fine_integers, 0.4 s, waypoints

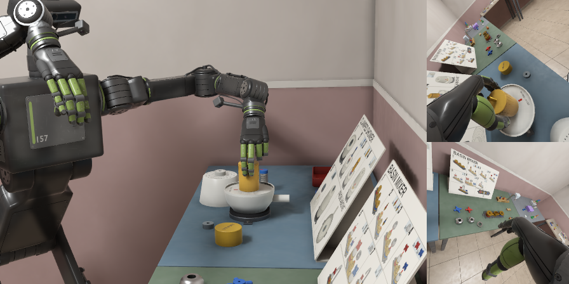R 520 -158 375, 0 0 -100, 100 0 0, 96, tips 15 -12 123, 21 106 124, 4 106 125, -13 107 122, -28 104 102. L 434 400 139, -1 1 -100, -71 70 1, 63, tips 15 -8 125, 24 -86 126, 6 -86 125, -10 -40 66, -22 -39 60. Base. Camera 1690 -722 586, -76 61 -22, 63 78 -4
51997,-15773,37484,-22203,-22214,47,9600,1496,-1202,12307,2111,10564,12424,395,10632,12533,-1254,10667,12163,-2814,10435,10223,43380,39982,13935,12053,-28943,-200,6316,1492,-777,12454,2368,-8587,12569,615,-8600,12538,-982,-4032,6574,-2158,-3928,5951,0,0,0

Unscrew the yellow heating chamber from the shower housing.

52003,-15772,37496,-22205,-22208,21,9600,1492,-1200,12307,2112,10562,12425,393,10631,12533,-1256,10666,12164,-2816,10434,10224,43545,40034,13893,-1107,-31355,-88,6345,1498,-761,12453,2369,-8604,12569,615,-8625,12507,-988,-4130,6516,-2138,-3930,5956,-8,8,-3
